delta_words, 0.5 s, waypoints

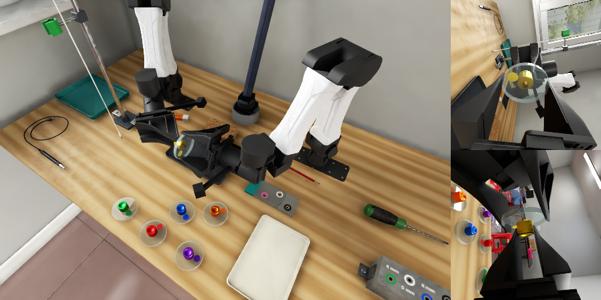R -121 454 401, 27 -1 -96, 0 -100 1, 24. L -104 453 385, -84 1 55, 20 -92 33, 69. Camera 634, 0 77 64, 100 1 0

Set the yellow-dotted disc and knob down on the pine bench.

R down 2 away 2 tipaway 1 tipleft 1 close 10 L right 3 tipaway 0 open 6
